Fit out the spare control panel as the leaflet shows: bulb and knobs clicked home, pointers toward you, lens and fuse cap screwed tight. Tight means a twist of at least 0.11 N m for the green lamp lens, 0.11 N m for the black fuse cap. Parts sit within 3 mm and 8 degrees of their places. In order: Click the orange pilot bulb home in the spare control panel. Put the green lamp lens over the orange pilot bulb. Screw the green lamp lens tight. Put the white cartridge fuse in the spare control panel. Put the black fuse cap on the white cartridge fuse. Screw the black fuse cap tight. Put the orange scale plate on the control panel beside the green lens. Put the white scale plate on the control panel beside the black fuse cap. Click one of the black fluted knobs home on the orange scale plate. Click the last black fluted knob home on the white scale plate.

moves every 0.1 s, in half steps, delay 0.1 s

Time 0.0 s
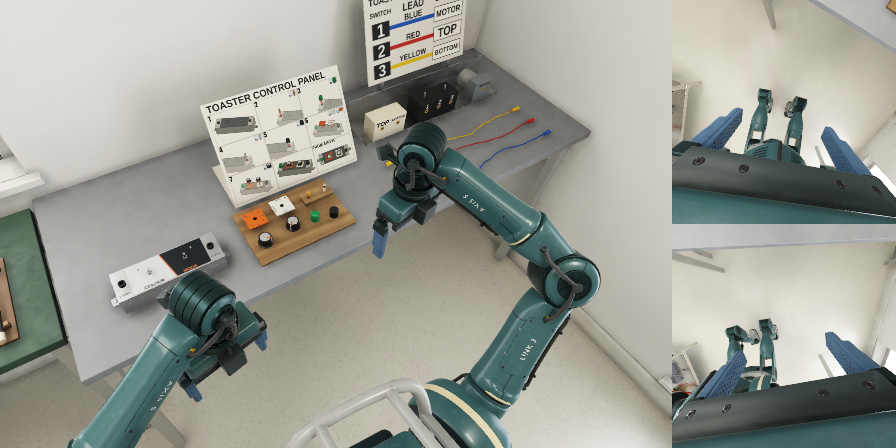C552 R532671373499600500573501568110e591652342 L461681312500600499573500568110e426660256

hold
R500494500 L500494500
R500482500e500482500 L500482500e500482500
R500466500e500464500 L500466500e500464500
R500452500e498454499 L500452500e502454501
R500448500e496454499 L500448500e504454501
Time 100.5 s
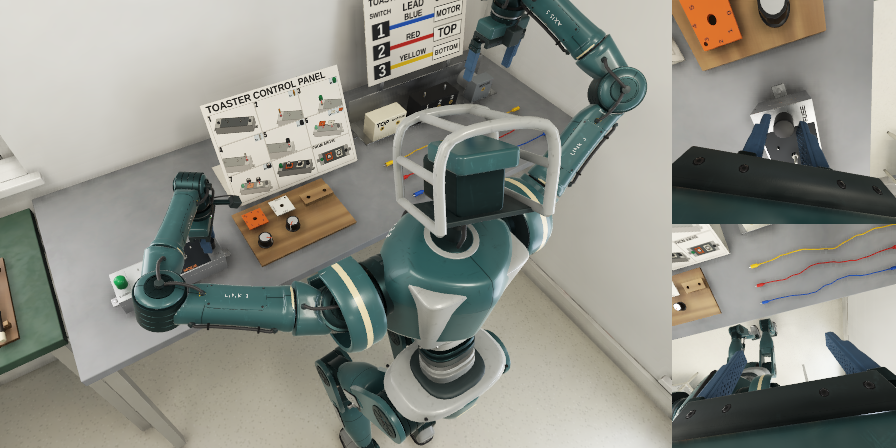C552 R590653482499600500586501552110e640634439 L424742416500600500525500403037e427678341

L500500500500396500500e501494503
L500500500501396498500
L500500500503404499500
L500502500500440500500
L500500500
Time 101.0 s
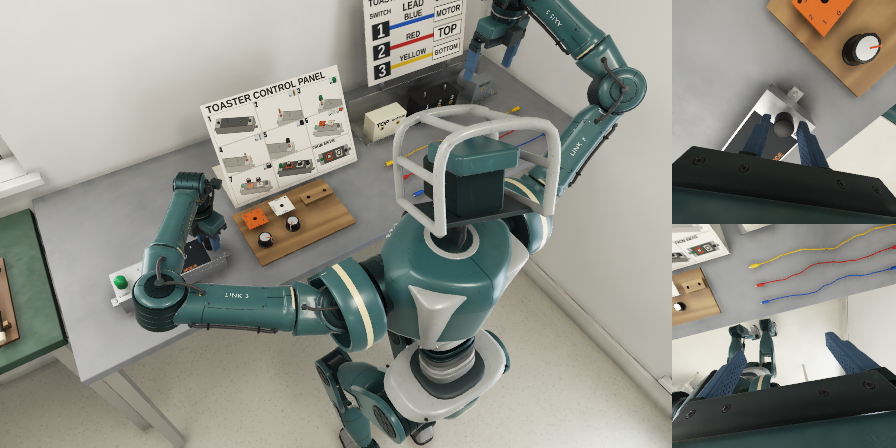C552 R590653482499600500586501552110e640634439 L424742416500600500589500455037e428678341

hold
L500500500500500500463
hold
hold
hold
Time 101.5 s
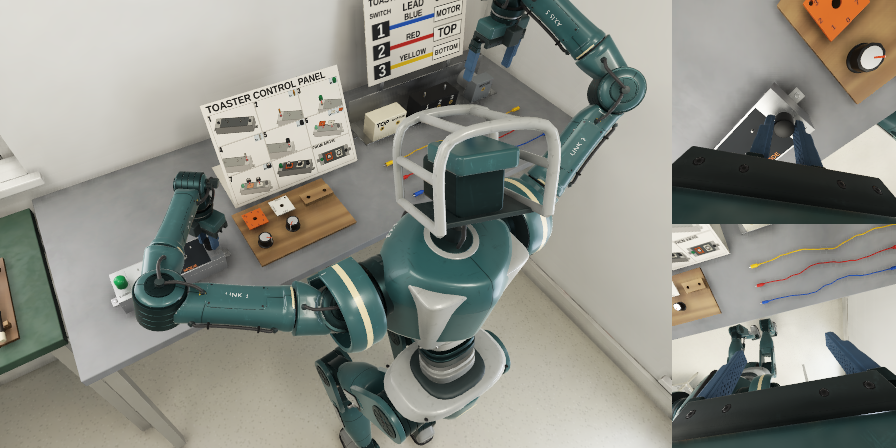C552 R590653482499600500586501552110e640634439 L424742416500600500589500455026e428678341

L500500500500508500500
L500500500500546500500
L500500500500588500500e501498498
L500500500500608500500
L500500500499610502500
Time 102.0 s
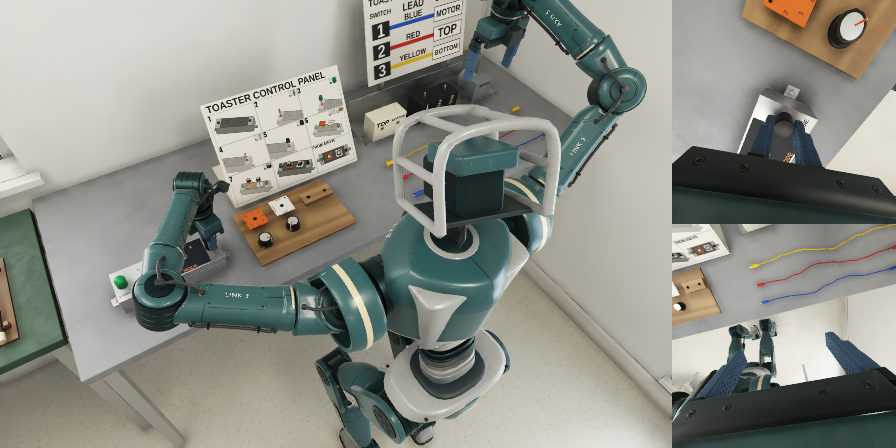C552 R590653482499600500586501552110e640634439 L424742416500600500544500410026e428678341

L500500500499610502500
L500500500499612502500e500500500
L500500500499612502500
L500500500499610502500
L500500500499610502500
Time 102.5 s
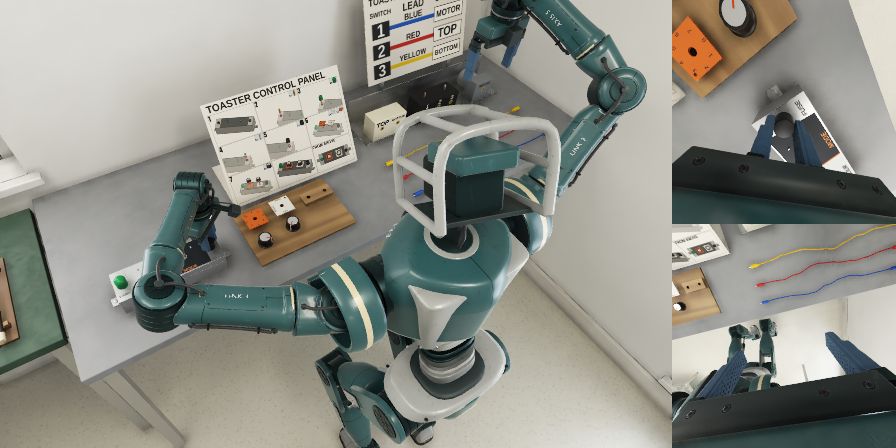C552 R590653482499600500586501552110e640634439 L424742416500600500454500411026e427679341

L500500500499612502500e500500500
L500500500499612502500
L500500500499610502500
L500500500499610502500
L500500500499608502500e500498500
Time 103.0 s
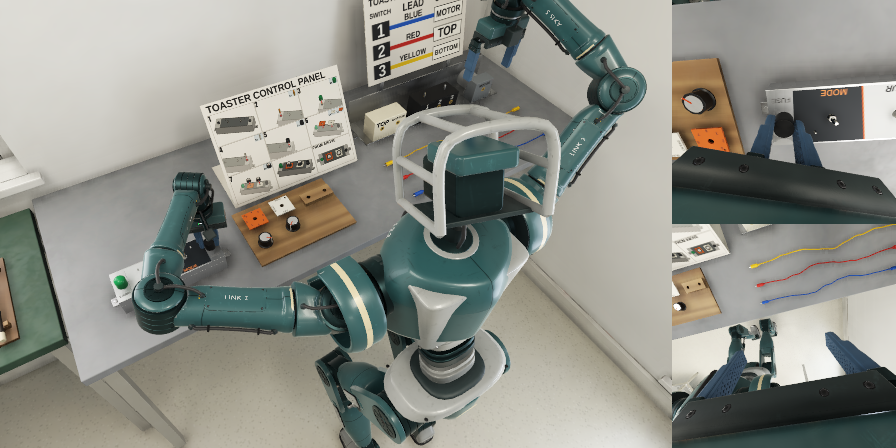C552 R590653482499600500586501552110e640634439 L424742416501600500400501495026e427681341

L500500500499594502500
L500500500499572502500
L500500500499542502500
hold
hold
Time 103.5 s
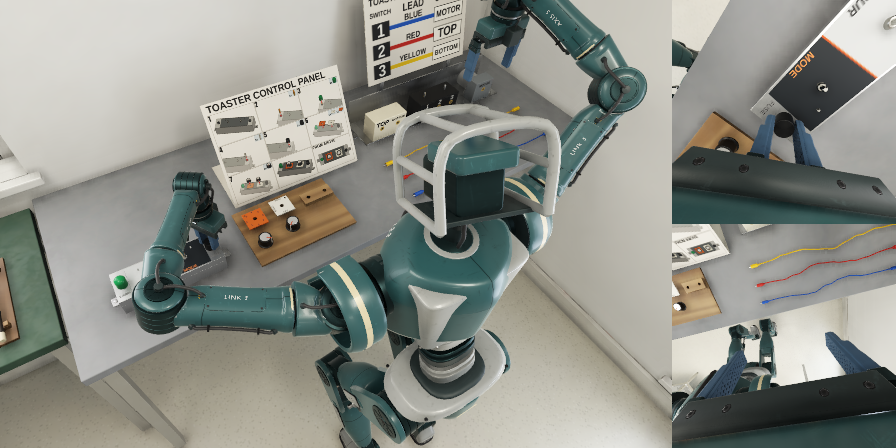C552 R590653482499600500586501552110e640634439 L424742416500600500411500546026e427680341

hold
L500500500500502500515
L500500500500502500510
hold
hold
hold
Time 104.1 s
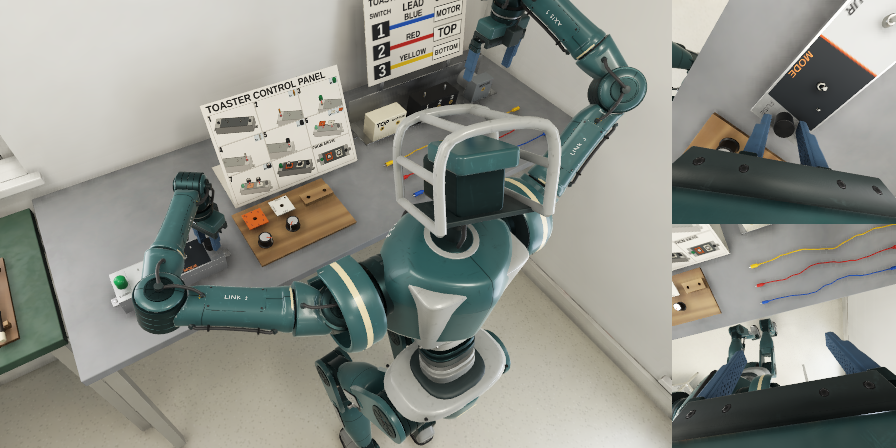C552 R590653482499600500586501552110e640634439 L424742416500600500412500547036e427680341

hold
L500484500
L503468503
L513460517500508500500
L528460536500518500534
L544474560500526500500
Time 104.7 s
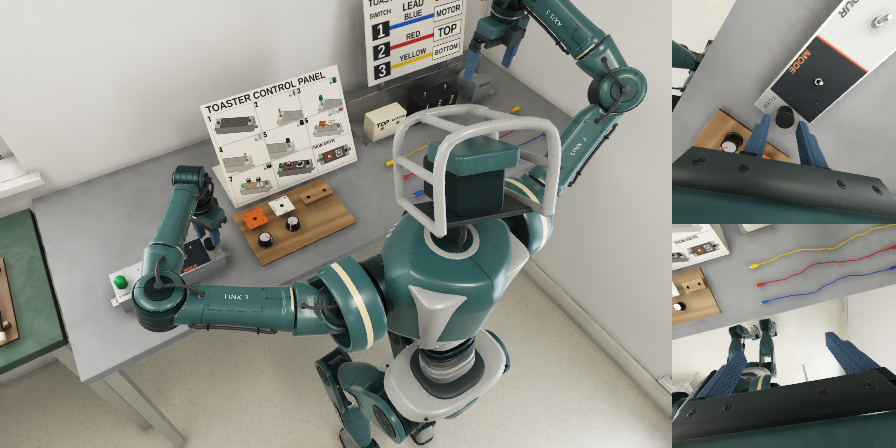C552 R590653482499600500586501552110e640634439 L426736418500600500414500551036e427678344

L557492577500532500500e507476576
L564504583500536500500e512480586
L562508581500536500500e515490585
L555518570500532500500e517498579
L544526560502528501500
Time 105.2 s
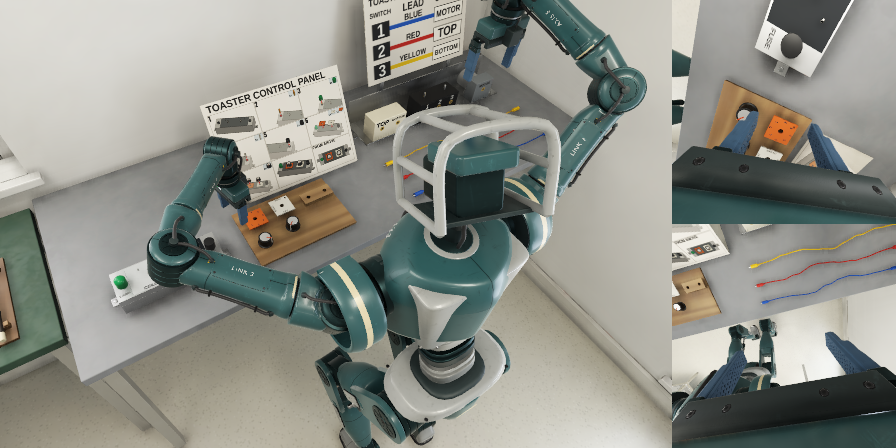C552 R590653482499600500586501552110e640634439 L443735440500600499436501576070e431674366

L531536541502522501500
L519540525502518501500
L507536511500510500500
L503526505
hold
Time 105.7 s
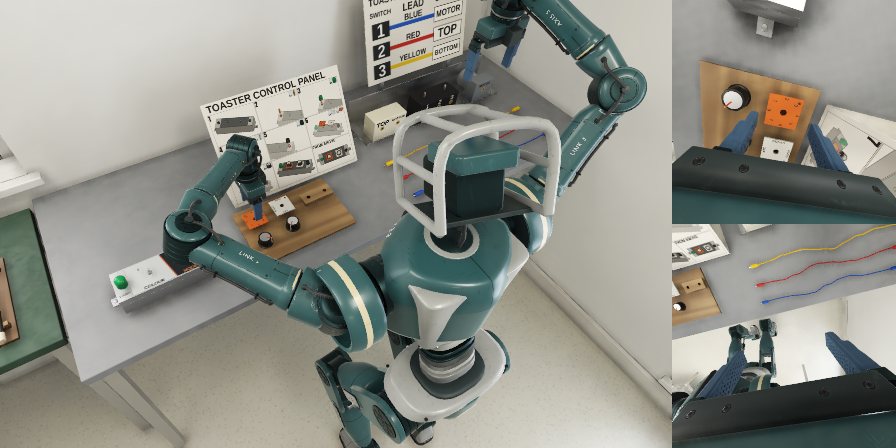C552 R590653482499600500586501552110e640634439 L448744447500600500446500584070e432677374

L500504500
hold
hold
hold
L502512501
L502526501
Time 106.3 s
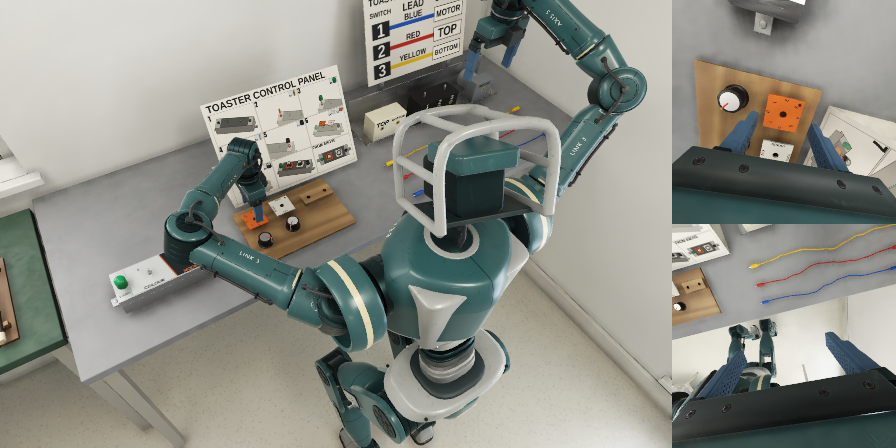C552 R590653482499600500586501552110e640634439 L448745447500600500446500584070e432678374

L502536501
L502536501
L500528500
L500518500
L500510500
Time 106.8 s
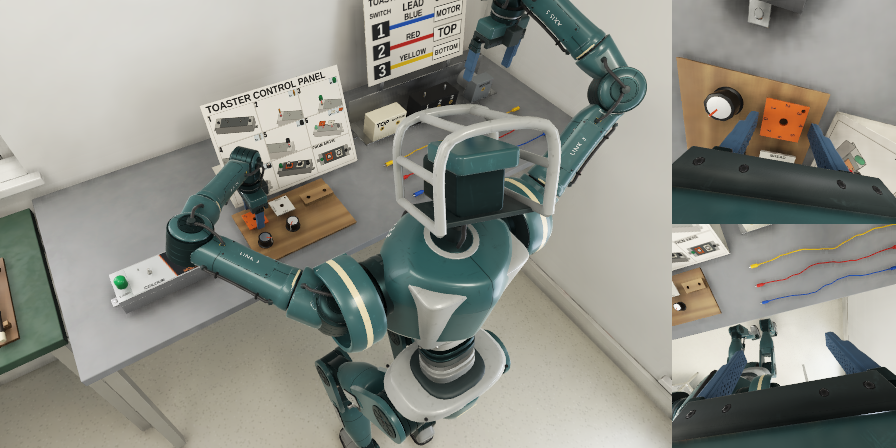C552 R590653482499600500586501552110e640634439 L448753447500600500446500584070e432681375

hold
hold
L500498500500500500460
L500498500500500500460
L500500500500500500460
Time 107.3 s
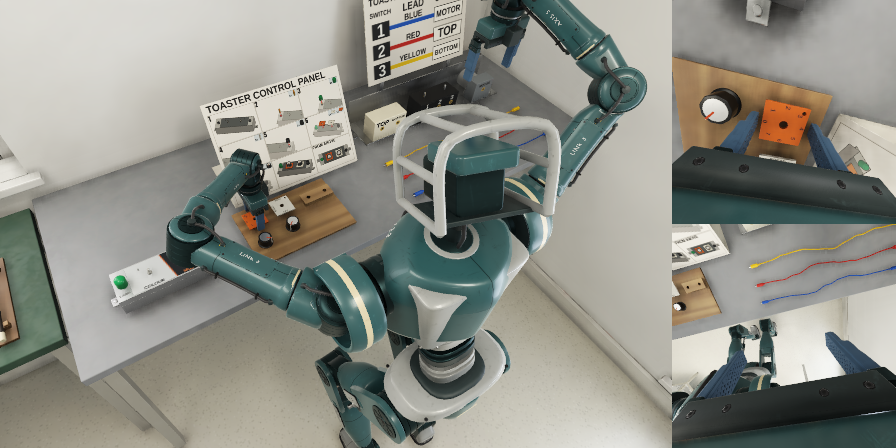C552 R590653482499600500586501552110e640634439 L448754447500600500446500584060e432682375

L500500500500500500460
L500500500500500500490
L500500500500500500490
L500500500500500500490
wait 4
L500488500
L500472500
L499452497
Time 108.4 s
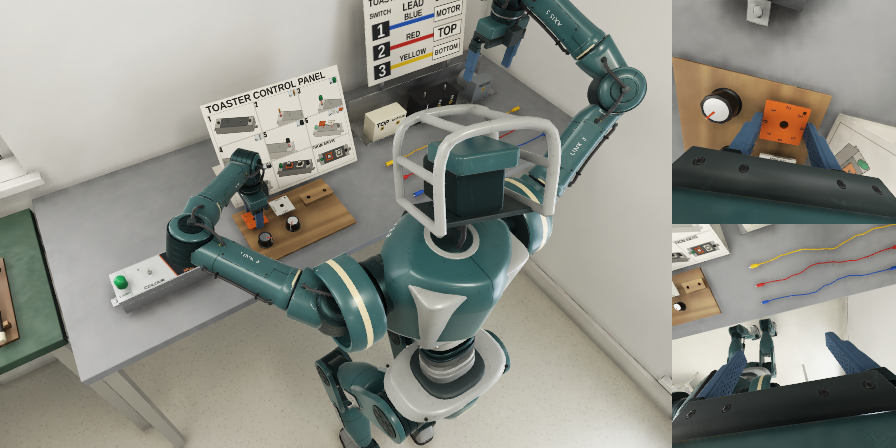C552 R590653482499600500586501552110e640634439 L448751447500600500446500584057e432680375

L494440492e500470485
L479430481e497466470
L461430464
L443450448
L430474436
